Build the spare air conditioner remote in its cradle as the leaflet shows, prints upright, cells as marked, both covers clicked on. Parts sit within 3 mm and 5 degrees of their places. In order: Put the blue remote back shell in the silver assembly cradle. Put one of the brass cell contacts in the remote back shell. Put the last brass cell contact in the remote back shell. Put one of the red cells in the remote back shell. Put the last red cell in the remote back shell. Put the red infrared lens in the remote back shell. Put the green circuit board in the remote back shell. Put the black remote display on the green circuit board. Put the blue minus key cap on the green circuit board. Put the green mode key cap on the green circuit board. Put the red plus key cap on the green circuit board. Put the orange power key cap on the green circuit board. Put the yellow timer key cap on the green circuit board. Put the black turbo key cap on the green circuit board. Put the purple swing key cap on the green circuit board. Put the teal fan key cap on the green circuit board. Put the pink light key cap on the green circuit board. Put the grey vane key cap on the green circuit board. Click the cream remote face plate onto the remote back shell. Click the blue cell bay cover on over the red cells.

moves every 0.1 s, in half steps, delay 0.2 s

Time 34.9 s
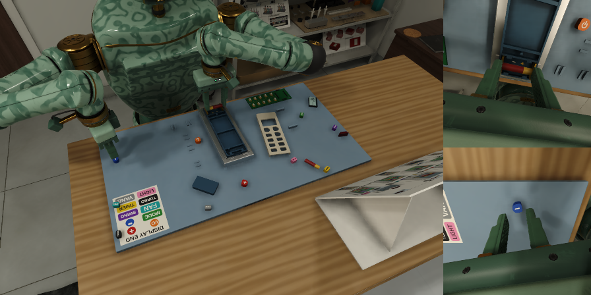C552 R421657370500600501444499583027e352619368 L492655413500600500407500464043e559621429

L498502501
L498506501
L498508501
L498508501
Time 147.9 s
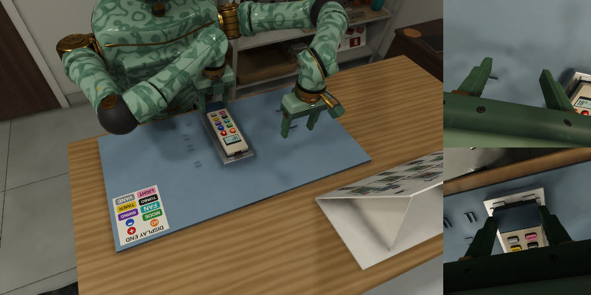C552 R490658414499600500593501536061e438619370 L549650383501600499407501464070e571600452

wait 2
R497502503
R497498503
R497494503
R497492503
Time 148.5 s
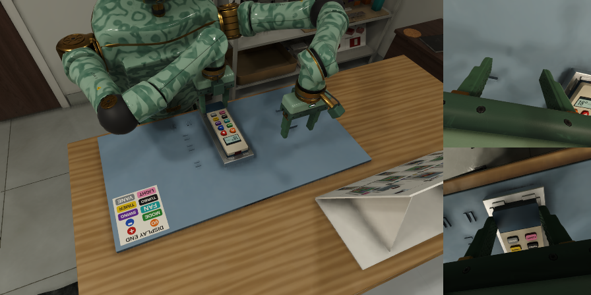C552 R490658414499600499593501536061e438619369 L549650383501600499407501464070e571600452

hold
hold
hold
R500498504
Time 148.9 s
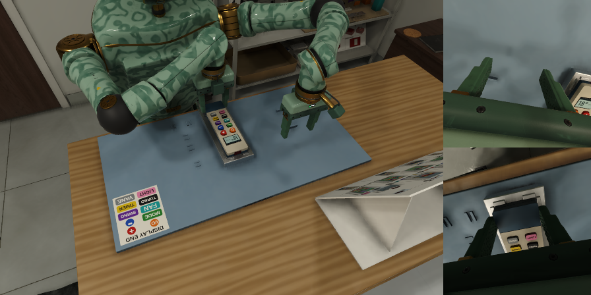C552 R490657414499600500593501536061e438619369 L549650383501600499407501464070e571600452

R500500504
R500502504
R497502503
R497502503
R497500503502500499514
R497500503500500500509
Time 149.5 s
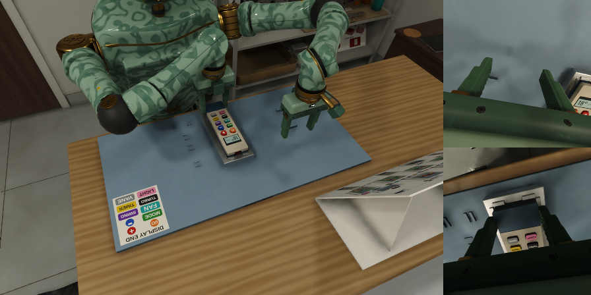C552 R490658414499600499593501536061e438619370 L549650383501600499407501464070e571600452

R499500503
hold
R500496500
R500484500
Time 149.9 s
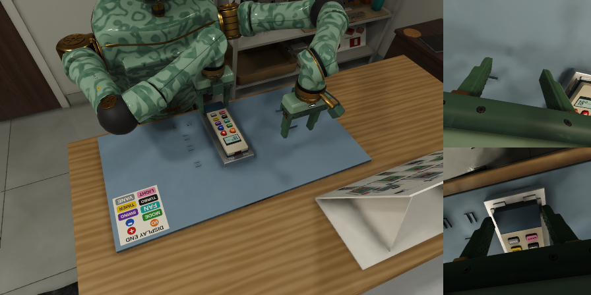C552 R490658414500600499593501536070e438619369 L549650383501600499407501464070e571600452

R498466501
R499438503
R500418500
R500416500
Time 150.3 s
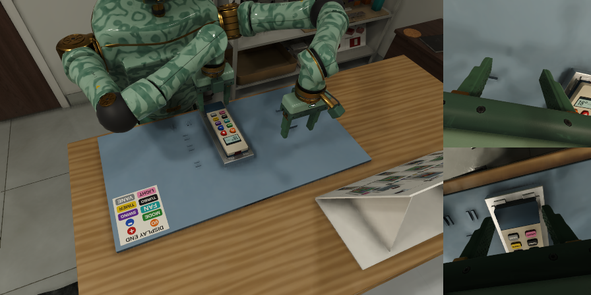C552 R490654414500600499593501536070e438617370 L549650383501600499407501464070e571600452

R498428501
R498454501
R500478500500502500500
hold
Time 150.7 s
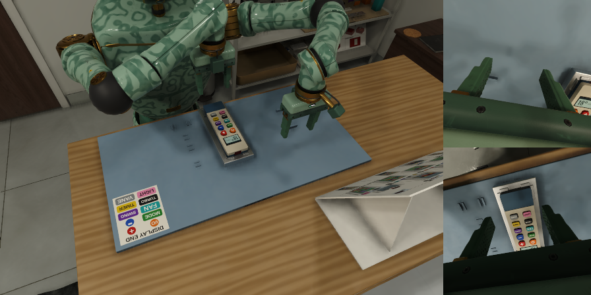C552 R490637414500600500593500536070e437604372 L549650383501600499407501464070e571600452

hold
hold
hold
hold
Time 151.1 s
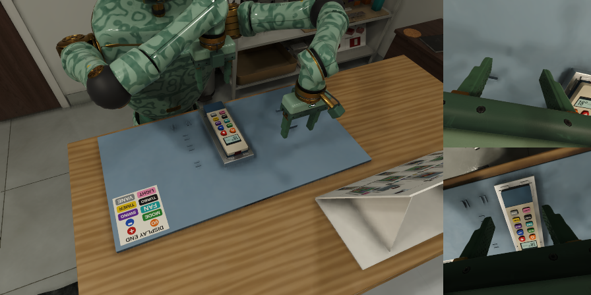C552 R490635414500600500594500535070e437602373 L549650383501600499407501464070e571600452

hold
hold
hold
hold
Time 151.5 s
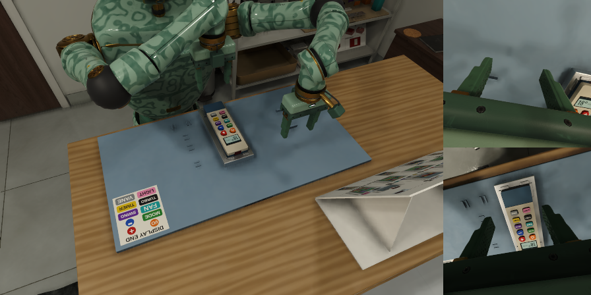C552 R490635414500600500594500535070e437602373 L549650383501600499407501464070e571600452

hold
hold
hold
hold
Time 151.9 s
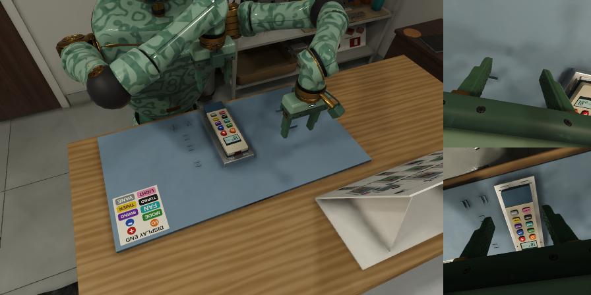C552 R490635414500600500594500535070e437602373 L549650383501600499407501464070e571600452

done
